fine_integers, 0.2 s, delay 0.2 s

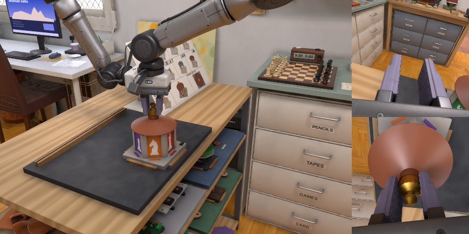R 297 131 161, 0 0 -100, -49 87 0, 25. L 443 228 186, 37 -93 0, -93 -37 0, 26. Base. Camera -287 -407 513, 71 56 -43, 61 -79 -2
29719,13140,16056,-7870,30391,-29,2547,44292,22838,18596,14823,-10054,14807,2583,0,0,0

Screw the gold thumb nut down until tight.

29594,13197,16056,-891,31385,-40,1760,44249,22850,18594,14826,-10051,14803,2583,-2,8,2
